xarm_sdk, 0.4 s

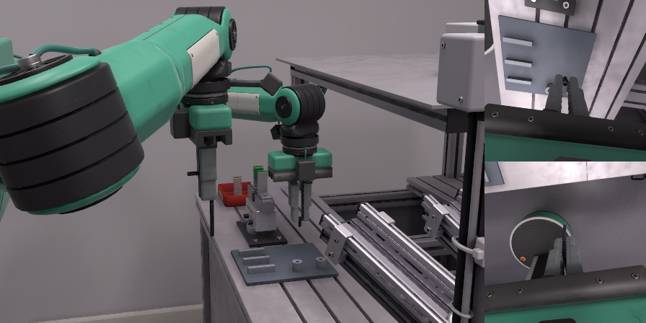R 431 -274 231, 0 -1 -100, 3 -100 1, 5. L 650 -37 94, 1 -1 -100, 100 -5 1, 9. Base. Camera 288 -1053 473, 23 94 -25, 97 -24 -1
right.set_servo_cartesian([430.8, -274.1, 231.1, 179.7, -0.1, 1.5])
right.set_gripper_position(35)
left.set_servo_cartesian([649.9, -36.8, 94.1, 179.4, 0.4, 87.4])
left.set_gripper_position(71)
base.move(0.0, 0.0, 0.0)

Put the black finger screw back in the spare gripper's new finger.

right.set_servo_cartesian([430.8, -274.2, 231.5, 179.6, -0.2, 1.5])
right.set_gripper_position(0)
left.set_servo_cartesian([619.8, 59.4, 138.6, 179.8, 0.3, 87.4])
left.set_gripper_position(51)
